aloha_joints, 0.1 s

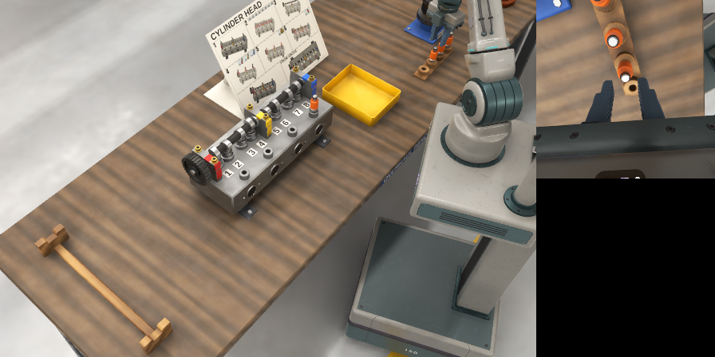R joints 58 42 -19 105 21 37 33, 208 -479 119, 0 1 -100, -83 55 1, 29. Torso joints 595. Base. Camera 246 1096 1312, 20 -57 -80, -94 -33 0
[1.016, 0.732, -0.335, 1.838, 0.374, 0.647, 0.581, 0.26, 0.595, 0.000, 0.000, 0.000]

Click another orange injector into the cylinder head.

[1.022, 0.750, -0.328, 1.836, 0.382, 0.631, 0.576, 0.26, 0.595, 0.000, 0.000, 0.000]
